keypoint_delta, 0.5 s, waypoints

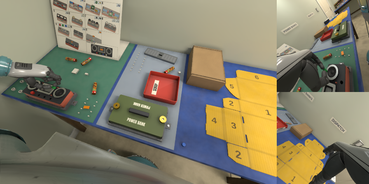R 500 157 2, 0 100 0, 31 0 95, 96, tips 15 -12 123, 21 106 124, 4 106 125. L -346 386 277, 10 99 2, -89 10 -44, 1, tips 17 -34 107, 18 -56 108, 7 -45 62. Base. Head 18 57. Camera 470, 0 84 55, 100 0 0

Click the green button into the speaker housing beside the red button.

R500500500 L423514487502500503494501500t501492496i501508496m500500500 B500500500
